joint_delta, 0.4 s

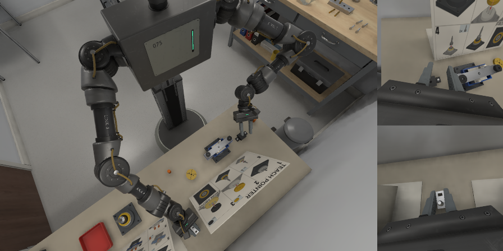R joints 67 27 -118 55 -6 -11 -73, 734 -288 875, 67 17 -73, 24 -97 0, 19. L joints 63 47 -113 125 3 -62 -91, 477 186 977, 67 -24 -71, -34 -94 0, 35. Torso joints 903. Base. Camera 617 -207 1837, -36 17 -92, 52 86 -4

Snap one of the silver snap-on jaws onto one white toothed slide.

R543620499761485350503481 L500500500500501500499500 B500500500
